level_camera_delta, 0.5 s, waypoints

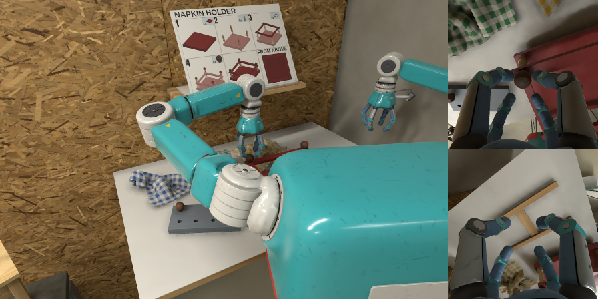R 524 430 912, 0 100 0, -79 0 -61, 51, tips 0 -32 123, 32 0 123, 0 32 123, -32 0 123. L 66 454 802, 0 100 -1, 69 1 72, 38, tips 0 26 123, 26 0 123, 0 -25 124, -26 0 123. Base. Camera 603, -2 49 87, 100 4 0

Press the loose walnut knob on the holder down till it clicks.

R500500500500500500499t500500500i500500500m500500500r500500500 L499524499501500501501t500500500i500500500m500500500r500500500 B500500500
